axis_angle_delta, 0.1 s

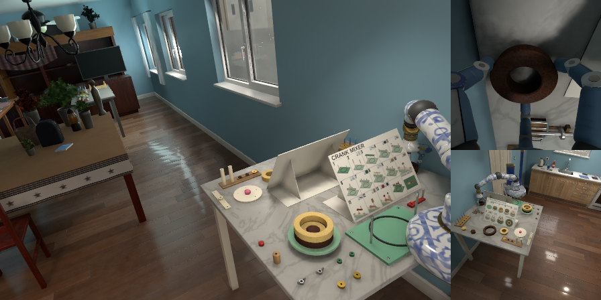R 122 -607 36, 1 -1 -100, 93 36 1, 92, tips 0 -58 147, 46 26 147, -45 25 147. Base. Camera 435 928 876, 36 -83 -41, -93 -33 -16

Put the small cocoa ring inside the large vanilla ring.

position: 0.0 0.1 3.4; gripper: 7.6; thumb: 0.0 0.5 0.0; index: -1.1 -0.5 -0.1; middle: 1.1 -0.4 -0.1
